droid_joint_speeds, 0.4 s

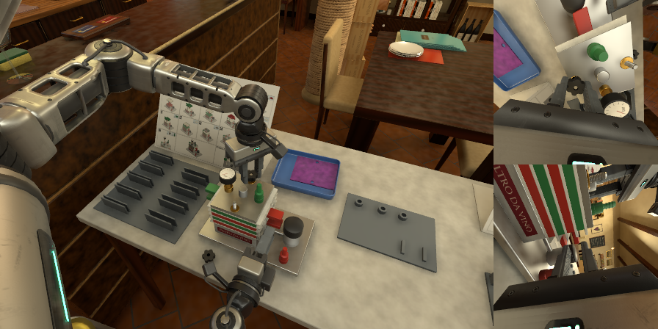R joints 4 11 -56 95 -85 -25 5, 426 79 96, 86 51 0, 1 0 100, 21. L joints 91 45 -102 95 90 -78 -45, 473 216 155, 0 0 -100, -100 7 0, 29. Torso joints 473. Base. Camera 192 -179 662, 40 59 -70, 82 -57 -1

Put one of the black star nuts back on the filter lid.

[0.00, 0.00, 0.00, 0.00, 0.00, 0.00, 0.00, 0.81, -0.02, -0.01, 0.02, -0.02, 0.00, -0.02, -2.04, 1.00, 0.000, 0.000, 0.000, 0.000]
